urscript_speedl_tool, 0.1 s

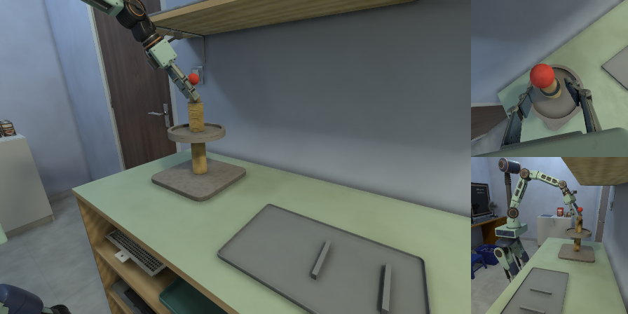R -165 52 806, 49 82 28, 50 0 -87, 75. Base. Camera 1232, 0 35 94, 100 1 0

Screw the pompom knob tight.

speedl(in_tool([-0.114, -0.045, -0.138, 0.00, 0.00, 0.00]), a=5)
rq_move(77)
set_base([0.000, 0.000, 0.00])
